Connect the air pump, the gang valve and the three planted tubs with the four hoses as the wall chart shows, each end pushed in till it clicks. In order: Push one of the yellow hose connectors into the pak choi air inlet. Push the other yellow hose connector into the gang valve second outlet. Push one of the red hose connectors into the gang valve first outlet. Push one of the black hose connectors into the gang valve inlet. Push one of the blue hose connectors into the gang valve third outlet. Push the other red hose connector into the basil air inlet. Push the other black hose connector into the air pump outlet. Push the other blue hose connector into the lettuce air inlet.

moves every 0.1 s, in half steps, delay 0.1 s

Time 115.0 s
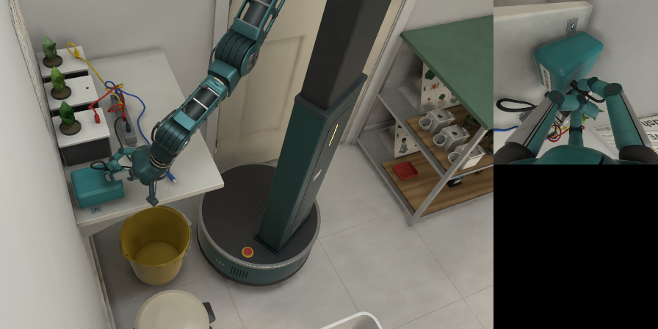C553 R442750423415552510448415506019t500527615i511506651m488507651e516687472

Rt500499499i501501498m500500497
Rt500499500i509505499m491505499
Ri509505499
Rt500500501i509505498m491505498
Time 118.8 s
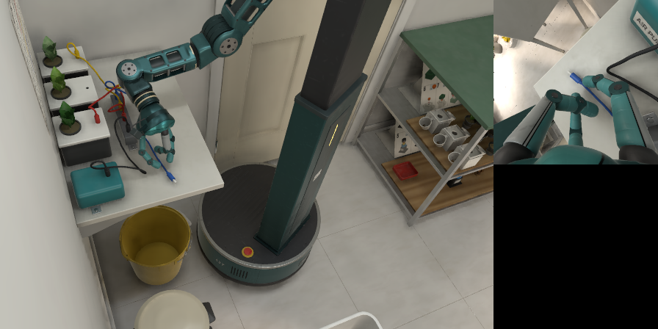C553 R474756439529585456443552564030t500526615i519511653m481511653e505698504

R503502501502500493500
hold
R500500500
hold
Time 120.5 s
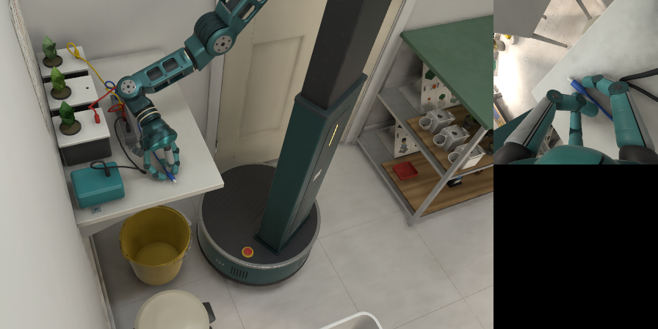C553 R478764435532586461445550567029t500526615i518510652m483510652e502694499

Rm495503501
Ri492495501m507496501
Ri485491494m516491494
Rm515491494
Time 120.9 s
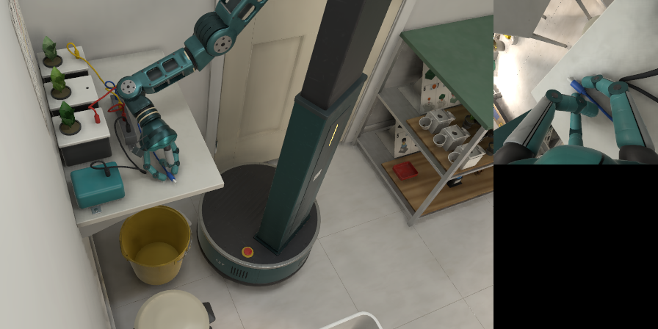C553 R478764435531586461445550567027t500526615i517510652m483510652e502694499

Ri492497496m508497496
Ri493498497m507498497
Ri493498497m507498497
Ri492497497m507498497
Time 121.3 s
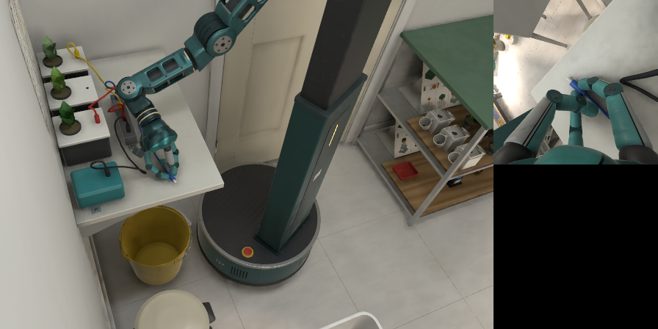C553 R478765436532587461445550567020t500526615i512507651m488507651e502694499

Ri492497496m507498497
Ri492497496m507498497
Ri492498496m507498497
hold
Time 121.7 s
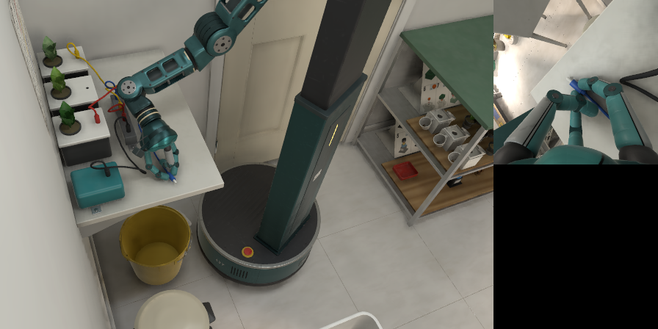C553 R478765436532587461445550567019t500526615i511507651m488507651e502694499

hold
Ri483490488m518489488
Ri482489488
hold
hold
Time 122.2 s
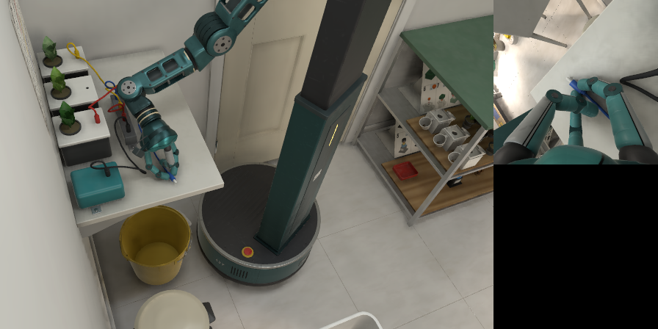C553 R478765436532587461445550567018t500526615i511506650m488507651e502694499

Ri484491489
hold
hold
hold
hold
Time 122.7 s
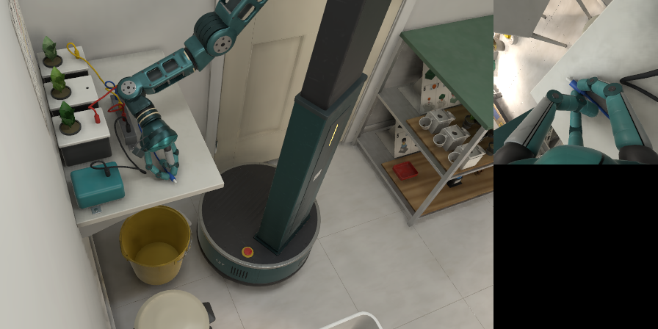C553 R478765436532587461445550567018t500526615i510506650m488507651e502694499

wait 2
R499494498
R499488498
R499482503498500505500
R500480506495500515500
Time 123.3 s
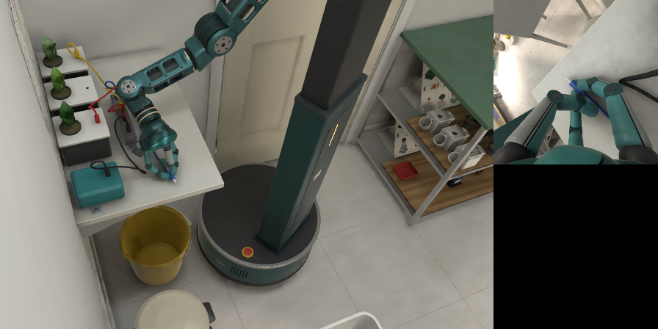C553 R478763435532587461445550567018t500526615i510506650m488507651e502695499

R502482512488498526500
R505482519483496536500
R506482528482494545500
R508478533482492549500
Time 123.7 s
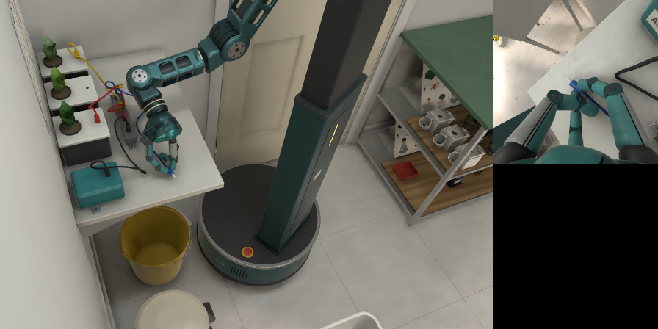C553 R478759438516587454435544562018t500526615i510506650m488507651e514703506

R505476538485490552500
R503476544487488553500
R501474549490486555500
R498474554494484555500
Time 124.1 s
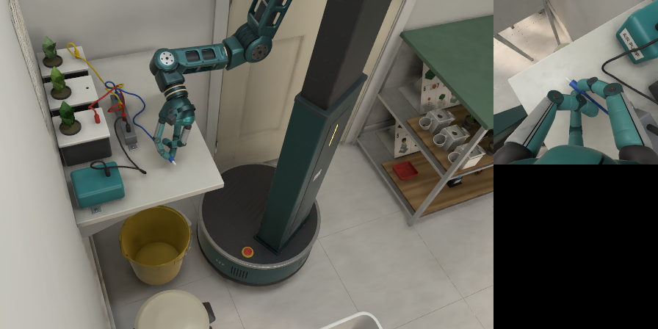C553 R478754446486582444418522552018t500526615i510506650m488507651e531711516

R496474561499482556500
R494474566501482555500
R494474572505480554500
R492476577511480554500
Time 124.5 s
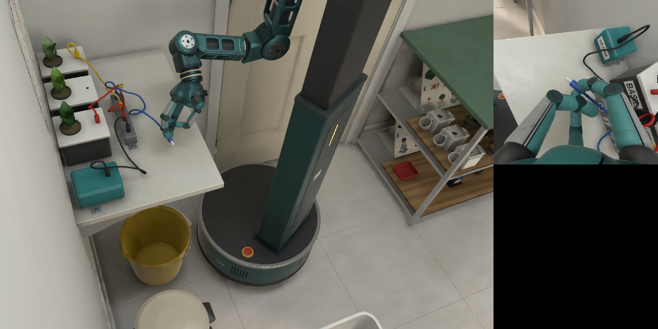C553 R476748459462568438410486541018t500526615i510506650m488507651e544713524

R485476582515480552500
R483476587518480551500
R476478592521480548500
R470478594525482546500
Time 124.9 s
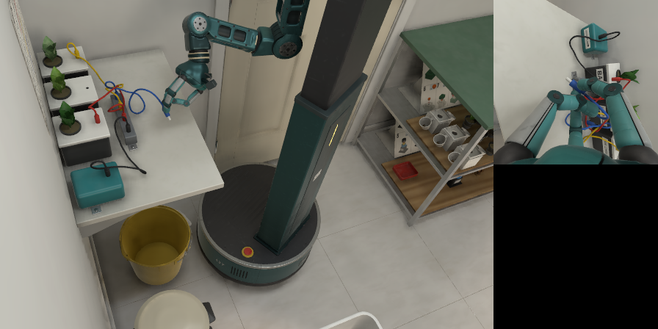C553 R473742477447556436418448523018t500526615i510506650m488507651e554713526

R460478595529482545500
R450478592531482544500
R438478588532480542500
R429478581533480539500
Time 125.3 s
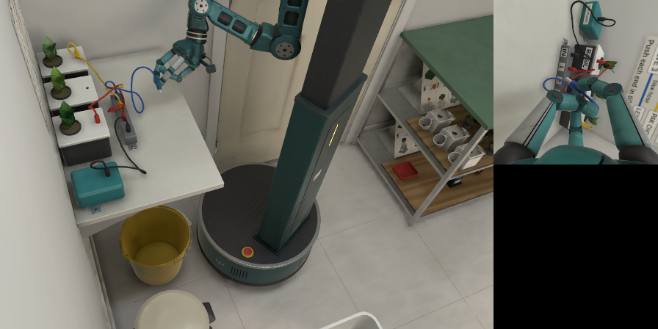C553 R465737498438548438439421499018t500526615i510506650m488507651e553713525

R419476565534476536500
R413478547533474533500
R406482517527474527500
R404486488518474519500
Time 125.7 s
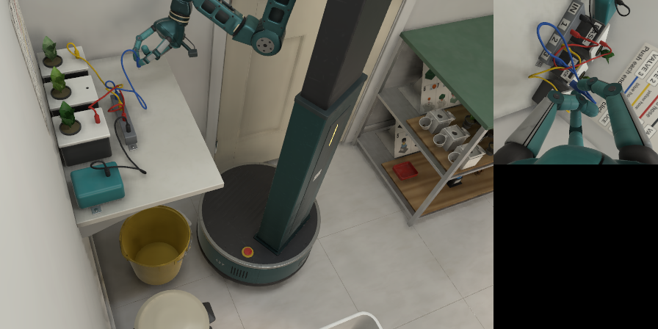C553 R448732512437546437466411469018t500526615i510506650m488507651e539713528

R407494459510478509500
R411502443503482501500
R425508440500486494500
R440512445498488490500
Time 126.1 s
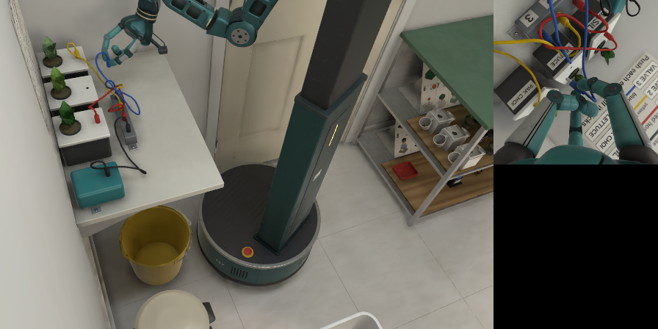C553 R428730504445546430480412457018t500526615i510506650m488507651e519708529

R455512457498492490500
R468510469498494490500
R480506480499496492500
R489504487500498494500
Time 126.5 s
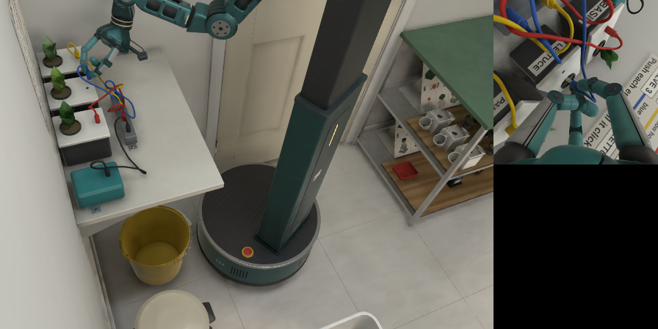C553 R418733494454549426477413457018t500526615i510506650m488507651e505701527

hold
hold
R500500500
hold
hold
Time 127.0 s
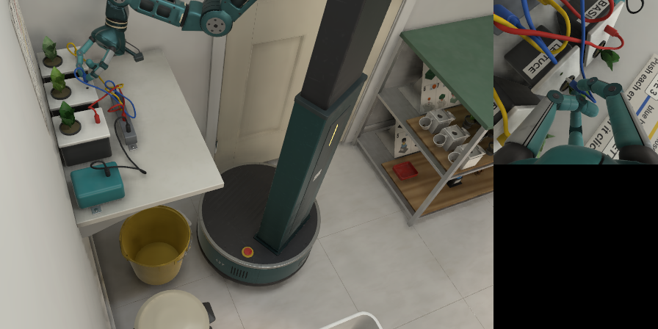C553 R416734493456550425475413456018t500526615i510506650m488507651e502700526

hold
R501508502496500501500
R501514502492502503500
R501514502492502501500
R501510502
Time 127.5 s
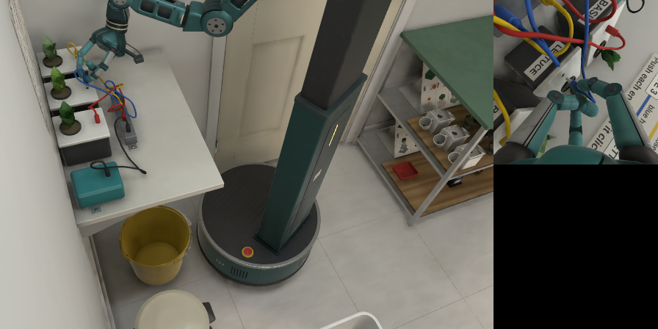C553 R416735493456548424476412459018t500526615i510506650m488507651e503700527

R500508500
R501510497
R499510498
R500508500
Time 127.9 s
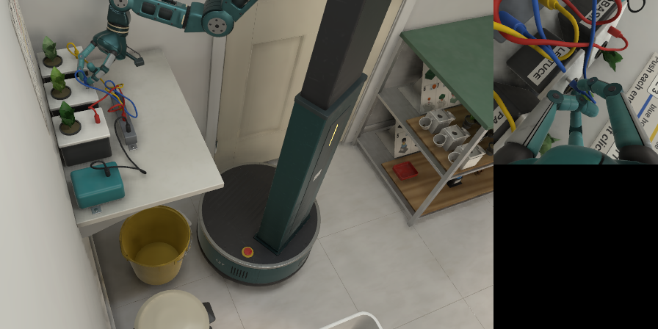C553 R416738493455546423475411461018t500526615i510506650m488507651e504700527

R500506500
hold
hold
R499510498502500499500
